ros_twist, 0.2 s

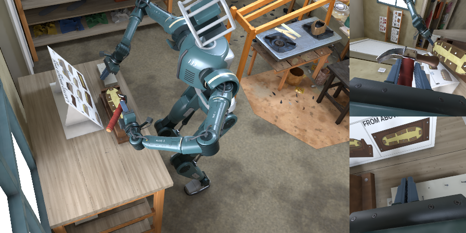R 469 -329 42, 60 0 -80, 1 -100 0, 3. L 480 99 250, -1 -100 0, 1 0 -100, 30. Base. Camera 763 1140 1476, -30 -57 -77, -91 40 7

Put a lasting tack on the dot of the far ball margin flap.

right_twist: {linear: {x: -0.011, y: 0.001, z: 0.005}, angular: {x: 0.01, y: 0.13, z: 0.00}}
right_gripper: {position: 0.005}
left_twist: {linear: {x: 0.000, y: 0.000, z: 0.000}, angular: {x: 0.00, y: 0.00, z: 0.00}}
left_gripper: {position: 0.000}
cmd_vel: {linear: {x: 0.000, y: 0.000}, angular: {z: 0.00}}
